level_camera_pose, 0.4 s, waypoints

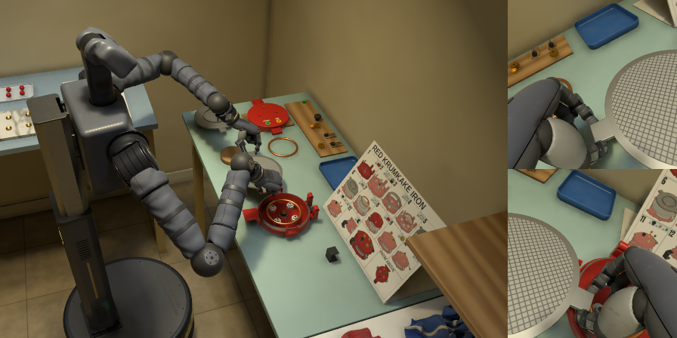R 88 1214 1277, -7 97 22, 97 1 25, 10, tips 16 30 124, 16 64 125, 7 45 63, -10 43 56, -22 42 51. L 33 1215 1483, 8 96 -28, -97 1 -26, 10, tips 15 -30 124, 16 -64 125, 6 -45 62, -10 -42 56, -22 -42 51. Base. Camera 1295, 2 66 75, 100 -4 0
R522804569493597522597501525010t500500500i500500500m500500500r500500500l500500500 L508804621508596472403501474010t500500500i500500500m500500500r500500500l500500500 B500500500

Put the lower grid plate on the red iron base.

R538803542494597522597501524000t506539481i507462479m500500501r500499500l501500500 L525803593509596472403502475000t505460480i507537480m500501501r500501501
